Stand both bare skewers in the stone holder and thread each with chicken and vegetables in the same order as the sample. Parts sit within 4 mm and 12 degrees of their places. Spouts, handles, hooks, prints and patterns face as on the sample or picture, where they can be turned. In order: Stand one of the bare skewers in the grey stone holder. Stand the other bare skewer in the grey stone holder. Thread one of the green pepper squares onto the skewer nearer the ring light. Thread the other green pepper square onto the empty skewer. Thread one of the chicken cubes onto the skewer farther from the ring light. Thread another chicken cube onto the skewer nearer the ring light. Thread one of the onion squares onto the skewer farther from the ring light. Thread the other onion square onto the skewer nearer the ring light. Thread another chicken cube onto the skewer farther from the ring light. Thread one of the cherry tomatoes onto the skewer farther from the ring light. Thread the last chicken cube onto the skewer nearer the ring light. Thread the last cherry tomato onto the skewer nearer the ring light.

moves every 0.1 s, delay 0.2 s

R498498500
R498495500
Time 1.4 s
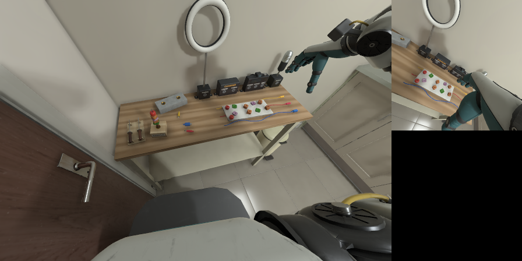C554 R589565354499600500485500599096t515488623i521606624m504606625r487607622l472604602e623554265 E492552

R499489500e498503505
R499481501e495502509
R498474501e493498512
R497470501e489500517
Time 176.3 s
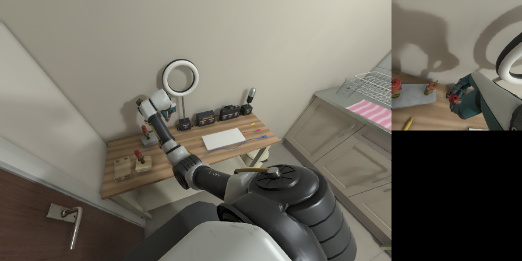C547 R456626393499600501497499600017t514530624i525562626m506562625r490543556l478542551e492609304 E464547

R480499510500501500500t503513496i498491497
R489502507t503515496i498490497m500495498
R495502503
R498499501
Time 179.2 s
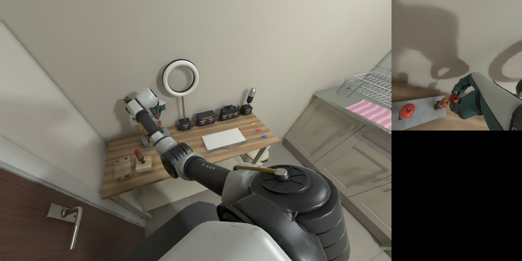C547 R442629399498600501499499600016t515531624i523562626m506561624r490543556l478542551e485599308 E464547

R501516497
R501519497
R500520497
R500519497
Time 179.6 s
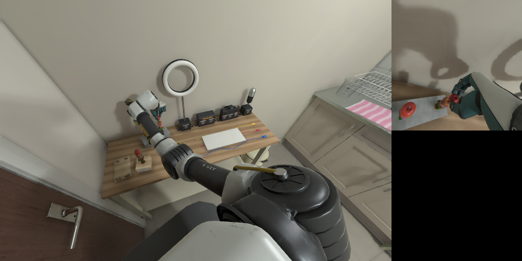C547 R442632399498600501499499600016t515531624i523562626m506561624r490543556l478542551e485600308 E464547

R501517497
R501514498
R501512497
Rt502521493i498486495
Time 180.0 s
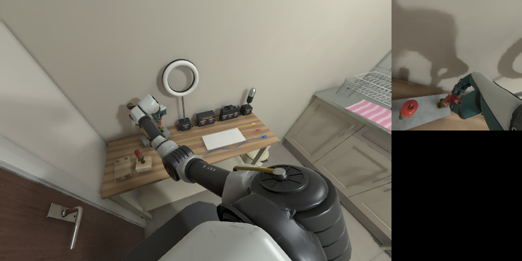C547 R442637399498600502499498600016t515531624i523562626m506561624r490543556l478542551e486602307 E464547

hold
hold
R500514498
R500516497
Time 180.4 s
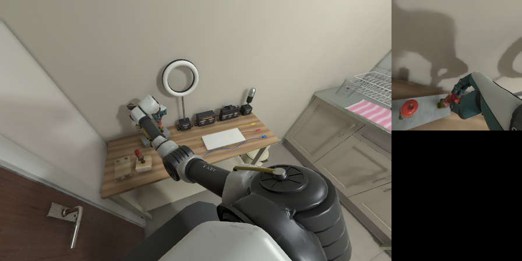C547 R442637400498600502499498600016t515531624i524562626m506561624r490543556l478542551e486602308 E464547

R501517497i498488496m500492497
hold
hold
hold
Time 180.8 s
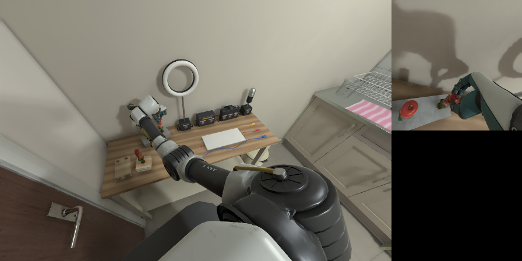C547 R442637400498600502499498600015t514531624i524562625m506561624r490543556l478542551e486602308 E464547

R501512497
R500508497
R500505497
R500503497t502516495i499491497m500494498
R500501497t501506498i500497499m500498499
R500500497t500499500i500501500m500501500
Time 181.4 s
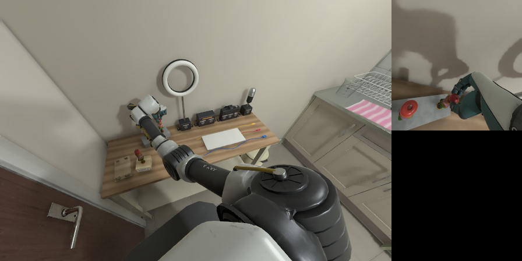C547 R442637400498600502499498600016t514531624i524562625m506561624r490543556l478542551e486602308 E464547

R500499497t500497500i499503500m500503500
R500497498t500496500i499505500m500505500
R502495498t500486500i500515500m500516501r500500503l500498504
R504492498t501488500i500513500m500514501r500499504l500499503
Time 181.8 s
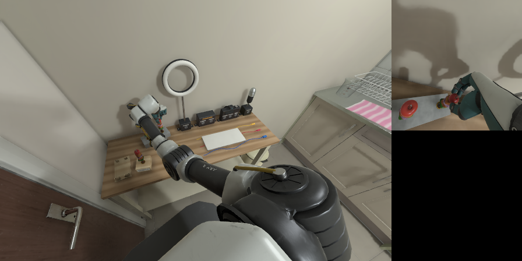C547 R442637399499600501499499600020t514528624i524564626m506563624r490543556l478542551e486602307 E464547

R509490497500499500500t501492500i500508500m500508501r500498507l501498506
R514487495500498500500r500499504l500500503
R522483491500497500500r500501503l500500503
R529481487500495500500r500500502l500500502
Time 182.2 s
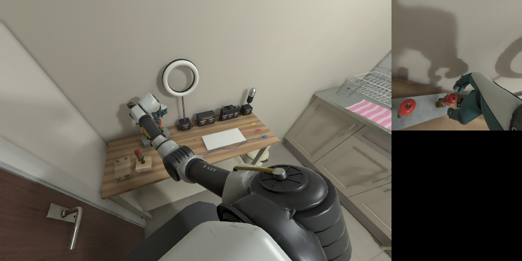C547 R444635398499600500498500600046t515516624i524578626m506578625r490541560l478540555e487603307 E464547

R537480483499493500500
R542479480499491500500r500500502
R543479477500490500500r500500502l501500501
R542481476500490500500r500499501
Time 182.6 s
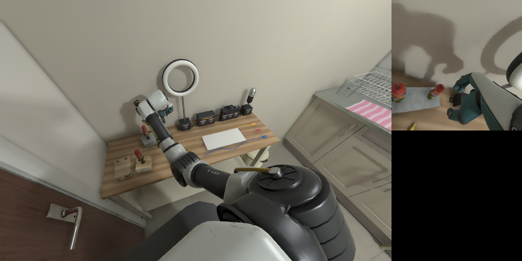C547 R455628394498600500492500600047t515516624i524578626m506577625r490541564l478540558e493610304 E464547

R536484479500492499500r500499501l500499501
R529486483499493499500
R519490488499495500500
R512493492500497500500
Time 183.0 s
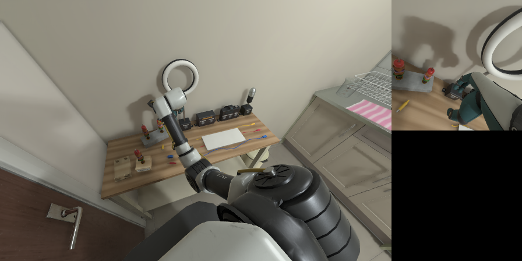C547 R470622387498600500480499598047t515516624i524578626m506577625r490541566l479540559e505618303 E464547

R505496495l501500500
hold
hold
R500498499
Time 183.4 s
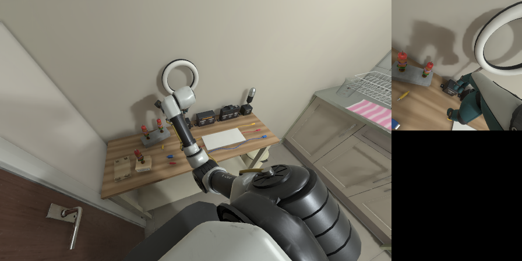C547 R478619383498600500474499597047t515516624i524578626m506577625r490540566l478539560e511620303 E464547

hold
hold
hold
hold
hold
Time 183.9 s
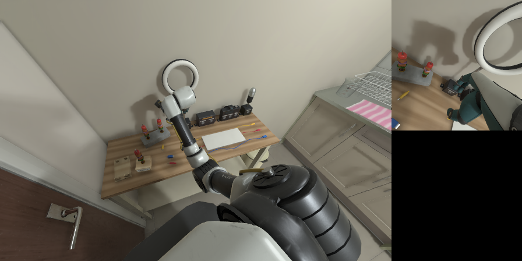C547 R478619383499600500474500597047t515516624i524578626m506577625r490540566l479539560e511620303 E464547

hold
hold
hold
hold
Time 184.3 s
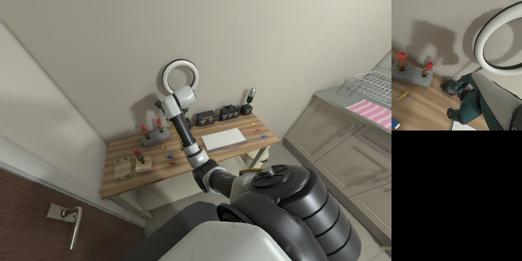C547 R478619383499600500474499597047t515516624i524578626m506577625r490540566l479539560e511620303 E464547

hold
hold
hold
hold
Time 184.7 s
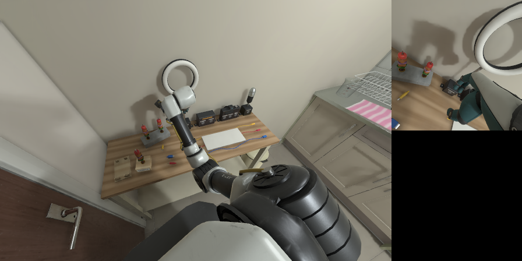C547 R478619383499600500474499597047t515516624i524578626m506577625r490540566l479539560e511620303 E464547

done
